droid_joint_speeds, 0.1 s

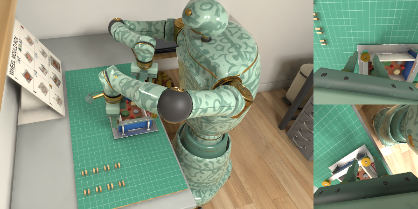R joints 99 26 -75 134 141 -128 -97, 345 -79 95, 0 0 -100, -94 33 0, 42. L joints 133 22 -118 101 138 -83 78, 507 89 94, 0 0 -100, -25 -97 0, 42. Torso joints 202. Base. Camera 598 775 867, -25 -67 -70, -95 29 6

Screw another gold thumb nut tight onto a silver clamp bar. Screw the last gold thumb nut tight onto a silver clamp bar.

[-0.08, -0.02, 0.10, -0.01, 0.10, -0.17, -2.11, 0.62, 0.19, -0.07, -0.25, 0.03, 0.11, 0.26, 2.01, 0.62, -0.004, 0.000, 0.000, 0.00]
